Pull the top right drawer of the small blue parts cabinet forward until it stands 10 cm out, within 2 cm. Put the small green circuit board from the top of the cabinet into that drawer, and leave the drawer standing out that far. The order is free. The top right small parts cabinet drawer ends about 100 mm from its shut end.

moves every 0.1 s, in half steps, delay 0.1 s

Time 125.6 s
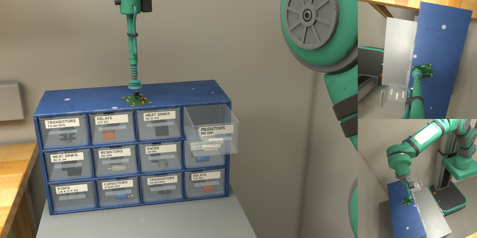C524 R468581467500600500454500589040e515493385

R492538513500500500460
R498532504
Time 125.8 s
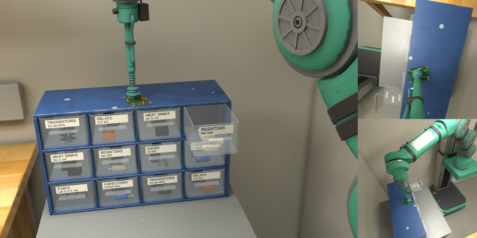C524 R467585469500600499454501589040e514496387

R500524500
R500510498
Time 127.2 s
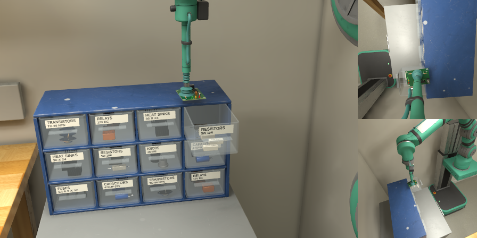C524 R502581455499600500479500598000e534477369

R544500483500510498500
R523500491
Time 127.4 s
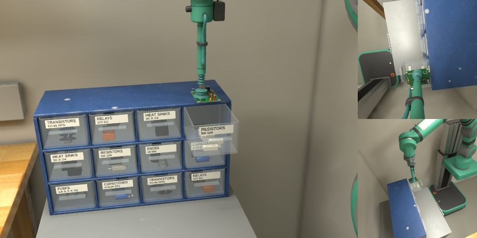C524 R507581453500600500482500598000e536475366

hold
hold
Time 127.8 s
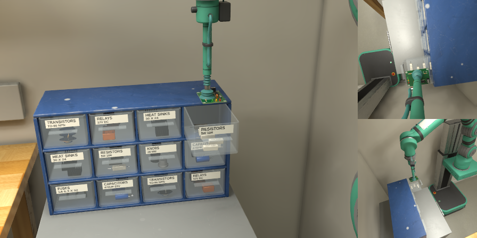C524 R508581453500600500483500599000e537475366

hold
R500500502
R500500504
hold
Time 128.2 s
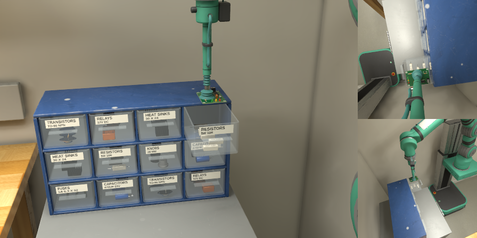C524 R508581453500600500483500599000e537475366

hold
hold
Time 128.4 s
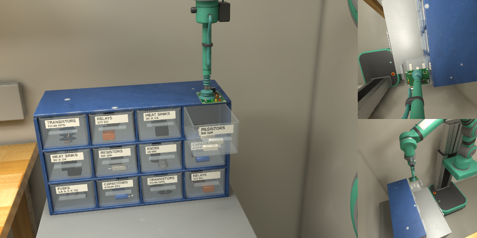C524 R508581453500600500483500599000e537475366

R500516500
R500538500
R500558500
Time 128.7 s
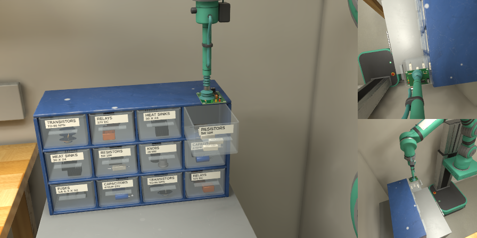C524 R508584453500600500483500598000e536476367

R500568500
R500570500
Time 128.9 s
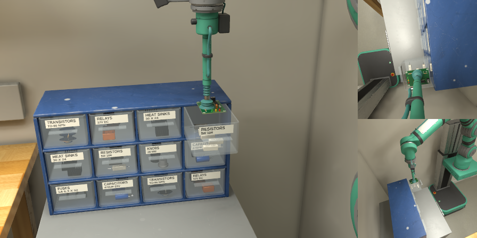C524 R508591453500600500483500599000e536478370

R498562500
R500548500
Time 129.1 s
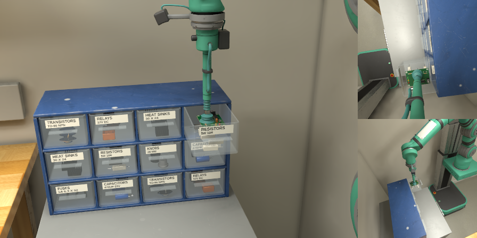C524 R508599453500600500483500599000e535480372

R500534500
R500524500
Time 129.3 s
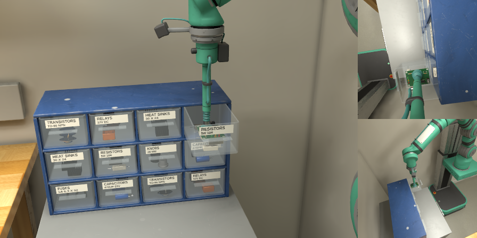C524 R508603453500600500483500599000e534481373

R500518500500500500530
R500508500
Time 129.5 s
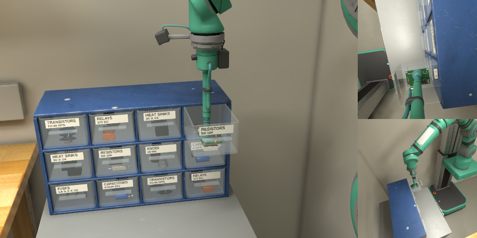C524 R508606453500600500483500599000e534482374

hold
hold
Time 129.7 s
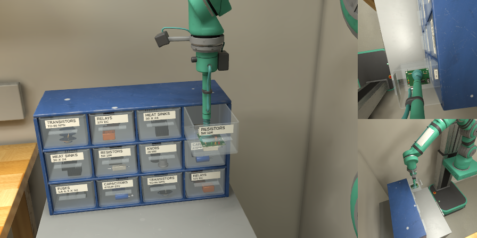C524 R508606453500600500483500599000e534482374

hold
hold
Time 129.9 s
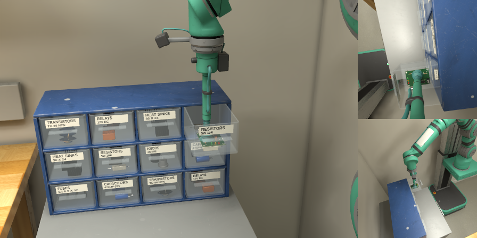C524 R508607453500600500483500599040e534482374

hold
hold
R500482500
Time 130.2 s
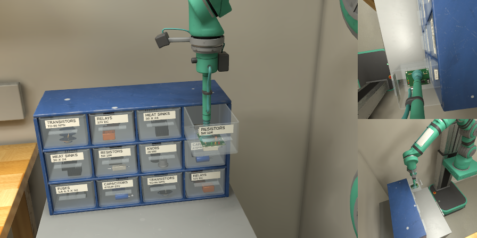C524 R508607453500600500483500599040e534482374

R500460500
R500436498
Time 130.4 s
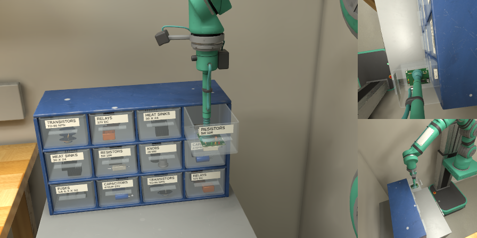C524 R508603453500600500483500598040e535481373

R500420496
R501410492
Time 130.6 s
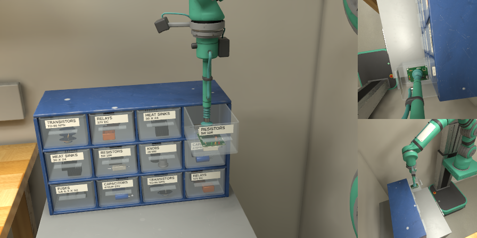C524 R508594453500600500483500599040e536478369

R502408486
R503414476
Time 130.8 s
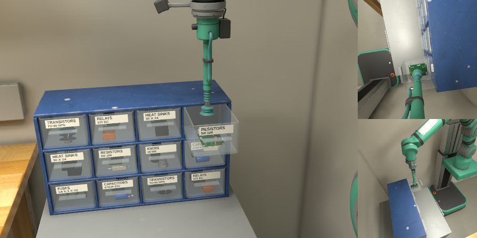C524 R509584452500600501483500599040e537475365

R504424468
R503440472
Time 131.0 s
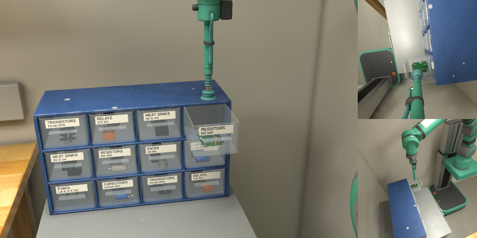C524 R509576449500600501483499599040e538472360

R502458480
R501480488
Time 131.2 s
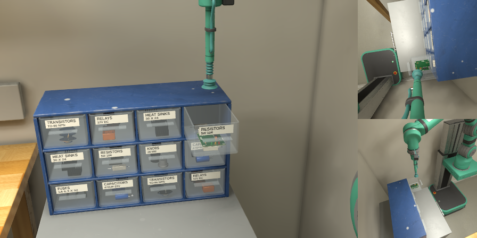C524 R509571446500600501483500599040e539471358

hold
hold
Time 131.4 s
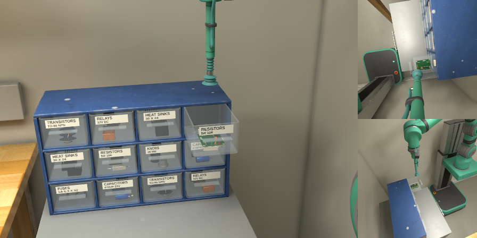C524 R509571446500600500483500599040e539471357

hold
hold
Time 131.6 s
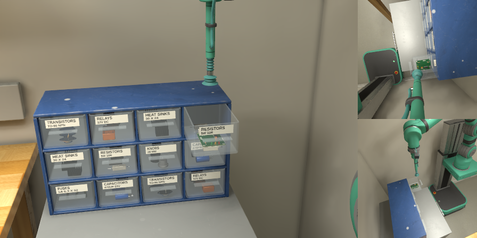C524 R509571446500600500483500599040e539471357

hold
hold
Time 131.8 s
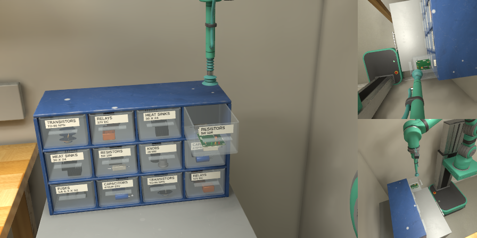C524 R509571446500600500483500599040e539471357

hold
hold
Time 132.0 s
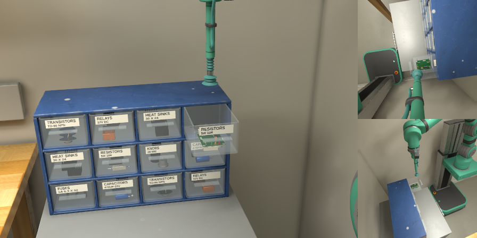C524 R509571446500600500483500599040e539471357

hold
hold
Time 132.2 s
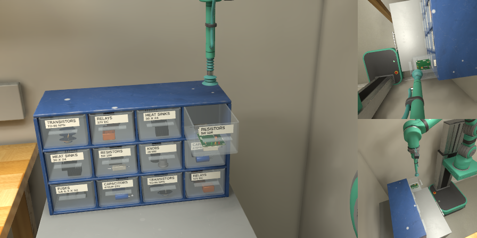C524 R509571446500600500483500599040e539471357

done
